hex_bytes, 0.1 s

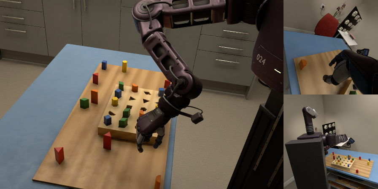R 66 569 560, 0 100 -1, -92 0 -39, 18, tips 13 18 104, 13 61 106, 5 36 62, -8 34 55, -18 33 50. Base. Camera 675, 5 58 82, 100 -8 0

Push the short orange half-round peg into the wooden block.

8C07DF81D7FD7F1969C5B800800800800800800800800800800800800800800800800800800
